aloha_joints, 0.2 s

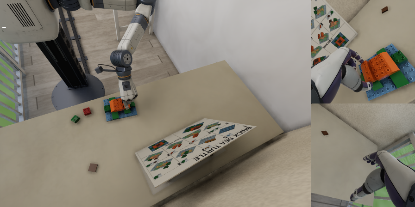R joints 97 35 -82 118 -116 93 -100, 515 -78 244, 0 0 -100, 100 0 0, 96, tips 15 -12 123, 21 106 124, 4 106 125, -13 107 122, -28 104 102. L joints 69 84 -87 120 50 -49 52, 486 376 59, 0 0 -100, -100 -1 0, 40, tips 15 -8 125, 16 -81 125, 6 -45 62, -10 -42 56, -22 -41 51. Torso joints 604. Base. Camera 853 347 738, -42 23 -88, 28 95 11
[1.212, 1.464, -1.520, 2.091, 0.871, -0.857, 0.903, 0.42, 0.015, -0.008, 0.125, 0.016, -0.081, 0.125, 0.006, -0.045, 0.062, -0.010, -0.042, 0.056, -0.022, -0.041, 0.051, 1.693, 0.618, -1.432, 2.059, -2.025, 1.615, -1.741, 1.00, 0.015, -0.012, 0.123, 0.021, 0.106, 0.124, 0.004, 0.106, 0.125, -0.013, 0.107, 0.122, -0.028, 0.104, 0.102, 0.604, 0.000, 0.000, 0.000]

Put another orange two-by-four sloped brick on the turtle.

[1.209, 1.463, -1.521, 2.092, 0.865, -0.858, 0.912, 0.26, 0.016, -0.028, 0.123, 0.017, -0.061, 0.122, 0.006, -0.045, 0.062, -0.011, -0.042, 0.056, -0.021, -0.041, 0.052, 1.692, 0.618, -1.432, 2.059, -2.025, 1.614, -1.741, 1.00, 0.015, -0.012, 0.123, 0.021, 0.106, 0.124, 0.004, 0.106, 0.125, -0.013, 0.107, 0.122, -0.028, 0.104, 0.102, 0.604, 0.000, 0.000, 0.000]
